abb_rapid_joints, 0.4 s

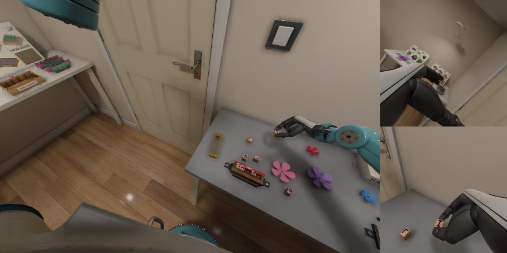R joints 56 53 -61 83 83 -34 29, 589 -248 90, 0 59 -81, 100 0 0, 7, tips 15 30 124, 16 60 126, 7 44 63. L joints -4 147 32 134 -115 106 28, 451 364 543, 93 35 -10, 35 -94 0, 96, tips 15 12 123, 21 -106 124, 4 -106 125. Torso joints 311. Base. Camera 142 17 561, 62 17 -77, 26 -96 0
T_ROB_R: MoveAbsJ [55.9,53.1,-60.6,83.5,83.5,-34.4,28.9], vmax, fine, tool0;
T_ROB_R: g_MoveTo 6.9;
T_ROB_R: Set_thumb [15.3,30.1,124.1];
T_ROB_R: Set_index [15.6,60.2,125.5];
T_ROB_R: Set_middle [6.5,44.0,63.4];
T_ROB_L: MoveAbsJ [-3.5,146.7,31.9,134.2,-115.0,105.6,28.0], vmax, fine, tool0;
T_ROB_L: g_MoveTo 96.0;
T_ROB_L: Set_thumb [15.1,12.0,123.1];
T_ROB_L: Set_index [21.2,-105.6,124.3];
T_ROB_L: Set_middle [4.1,-106.2,125.3];
Set_torso [310.5];
Set_base [0.0,0.0,0.0];

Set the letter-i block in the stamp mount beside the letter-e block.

T_ROB_R: MoveAbsJ [56.0,53.0,-60.7,83.6,83.0,-34.4,29.3], vmax, fine, tool0;
T_ROB_R: g_MoveTo 0.0;
T_ROB_R: Set_thumb [16.0,40.3,121.5];
T_ROB_R: Set_index [17.0,50.3,122.4];
T_ROB_R: Set_middle [6.4,44.0,63.2];
T_ROB_L: MoveAbsJ [-3.5,146.4,31.6,134.2,-115.3,105.4,27.9], vmax, fine, tool0;
Set_base [-20.6,88.7,-4.7];
